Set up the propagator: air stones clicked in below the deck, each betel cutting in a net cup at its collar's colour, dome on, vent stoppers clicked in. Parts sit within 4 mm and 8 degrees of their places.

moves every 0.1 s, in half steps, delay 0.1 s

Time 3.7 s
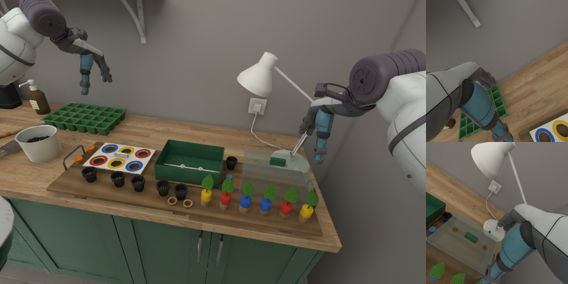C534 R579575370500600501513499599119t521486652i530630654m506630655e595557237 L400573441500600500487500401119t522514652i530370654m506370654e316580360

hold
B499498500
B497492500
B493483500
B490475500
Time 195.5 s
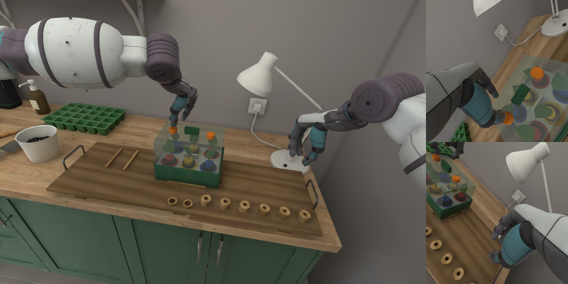C534 R574585368500600500479500598025t521535653i534581655m509581655e622563242 L481587408477597512453500412018t521469653i523415655m509446592e368534350

L497524498
L499532502t501502501
L499532504t502504501
L495526507
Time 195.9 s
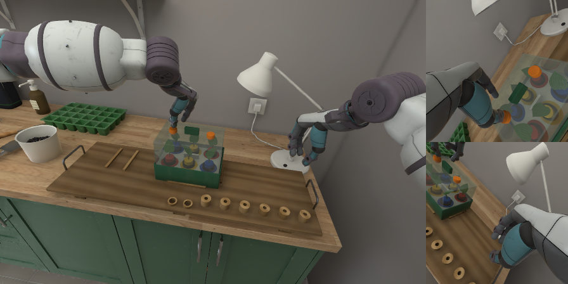C534 R574584367500600501479499598025t521535653i534581655m509581655e622562242 L481588407477597511453499412015t518466652i523415655m509446592e369535351

L494508505t505505502
L492488501t506506502
L482484477t505506502e478484487
L475486453t502503501
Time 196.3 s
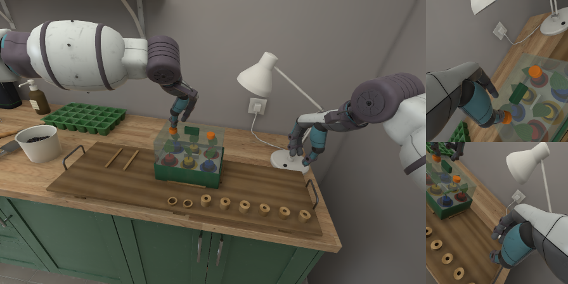C534 R574585368500600500479500598025t521535653i534581655m509581655e622563242 L480587407477597511453499412020t523471654i523415655m509446592e367533350

L480500456t499499499
L491514481t498495499i500501500
L500526500t498492499i500504500
L504528505t499495500
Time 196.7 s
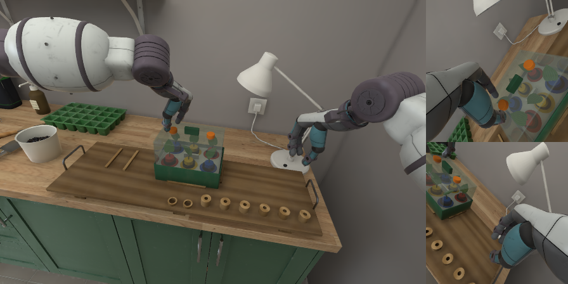C534 R573584367500600501479499598025t521535653i534581655m509581655e622563242 L477587400478597512453500412018t522469653i523415655m509446592e363534349

Lt499496500i500504500
L498504499t500497500i501504500
Lt500501500i501504500
Li500502500
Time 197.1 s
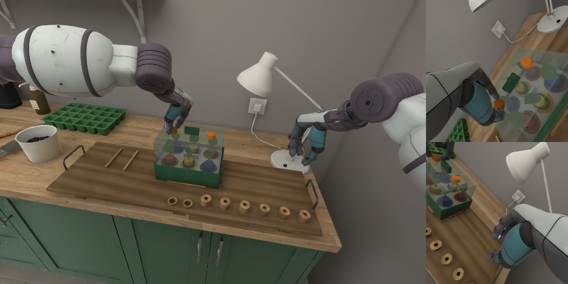C534 R574585368500600500479500598025t521535653i534581655m509581655e622563242 L477590401477597512453500412011t521464653i523419655m509446592e363535349

L502498501t500497499i500504499
L502494501t501491498i501509498m500500497
Lt501488497i502511497m500501496
Lt500492498i501508497m500500496
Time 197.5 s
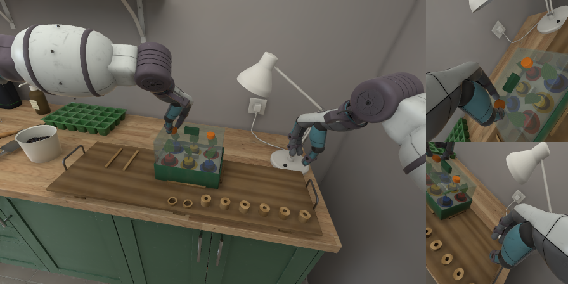C534 R574585368500600500479500598025t521535653i534581655m509581655e622563242 L477589401477597512453500412008t522462653i524422655m509446591e363534349

Lt500496500i501505499m500500496
Lt500499500i500503499m500500496
hold
L498506499t500503500i500499500m500500501
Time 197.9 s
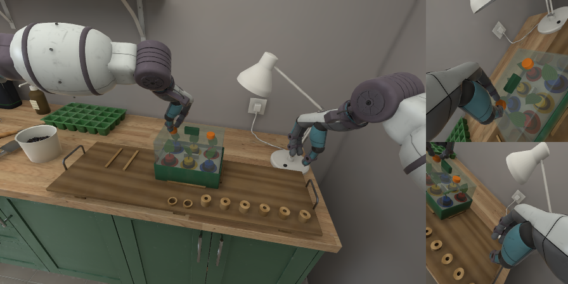C534 R574585368500600500479500598025t521535653i534581655m509581655e622563242 L477589401477597512453500412002t521458652i524424654m509446585e363534349

L498510499t500508501i499494501m500500503
Lt500511501i499491501
Lt500510501i499491501m500500503
Lt500505501i499494501m500500503
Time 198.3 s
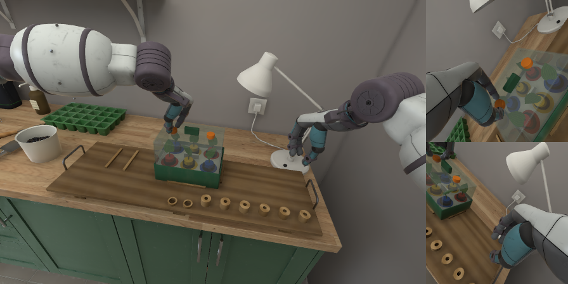C534 R574585368500600500479500598025t521535653i534581655m509581655e622563242 L477590400477597512453500412014t521467653i523417655m509446588e363535349

Li499498500
L498496499m500500503
L491476496t500504500i500497500m499499502e494484491
L478454489t500507500i499493500m499499502e481474482
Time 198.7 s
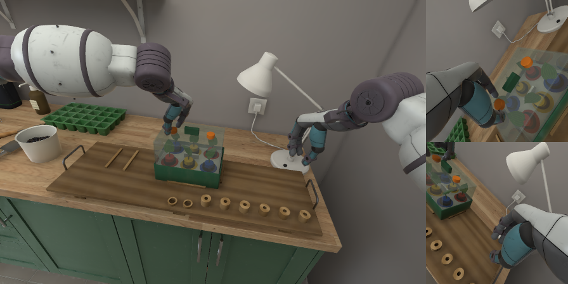C534 R574585368500600500479500598025t521535653i534581655m509581655e622563242 L477589400477597512453500412020t521470653i522413655m509447592e362534348

L447448475t500510500i499491500e448478470
L417458461t500511500i499490500e420488461
L397468455t500511500i499490500e403498454
L396474453i500493500e404502449
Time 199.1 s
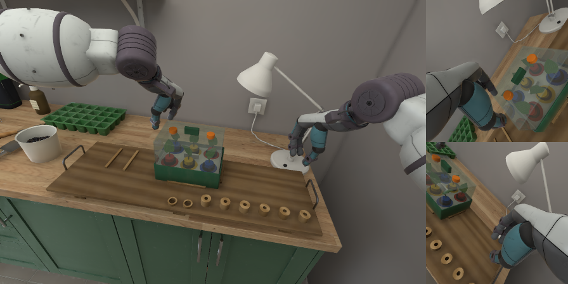C534 R574585368500600500479500598025t521535653i534581655m509581655e622563242 L465580395478597512453500412037t521482653i521402655m508446593e348531341

L410480461
L431486469
L461494482
hold
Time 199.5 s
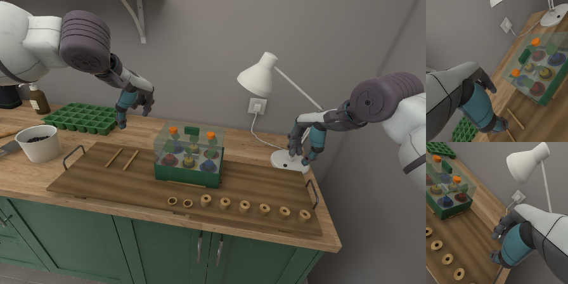C534 R573585368500600500479500598025t521535653i534581655m509581655e622563242 L448576387478597512453501412045t521487653i521397655m508446593e334533333

L500500500
hold
hold
hold
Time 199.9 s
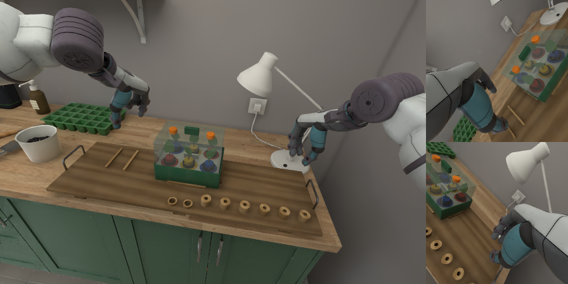C534 R574585368500600500479500598025t521535653i534581655m509581655e622563242 L447576387477597512453500412045t521487653i521397655m508446593e334533333

hold
hold
hold
hold
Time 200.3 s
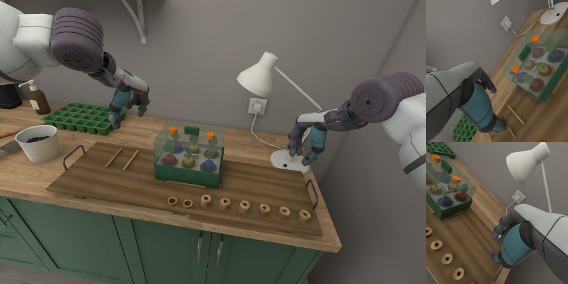C534 R574585368500600500479500598025t521535653i534581655m509581655e622563242 L447576387477597512453500412045t521487653i521397655m508446593e334533333

hold
hold
hold
hold
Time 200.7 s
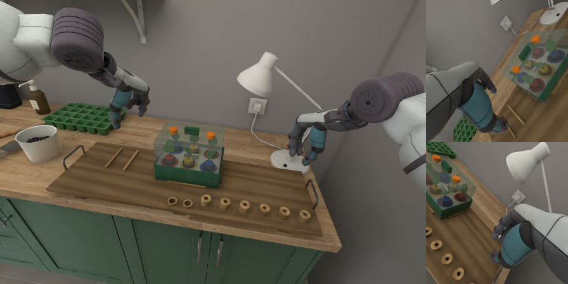C534 R574585368500600500479500598025t521535653i534581655m509581655e622563242 L447576387477597512453500412045t521487653i521397655m508446593e334533333

hold
hold
hold
hold
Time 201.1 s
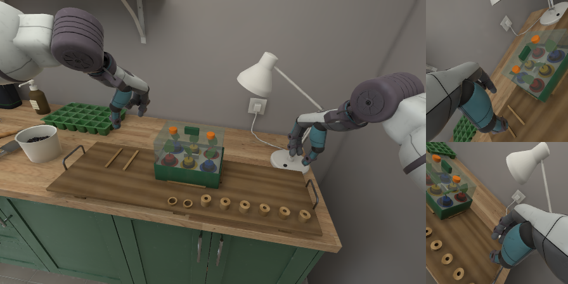C534 R574585368500600500479500598025t521535653i534581655m509581655e622563242 L447576387477597512453500412045t521487653i521397655m508446593e334533333

done
